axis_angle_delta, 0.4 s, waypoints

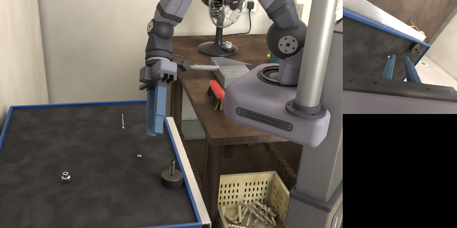R 265 282 73, -36 56 -75, -76 29 58, 30. Camera -334 1076 634, 51 -73 -46, -81 -58 3

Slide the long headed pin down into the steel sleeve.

position: 5.1 -2.6 -0.6; rotation: -0.42 0.52 -0.75 33.3
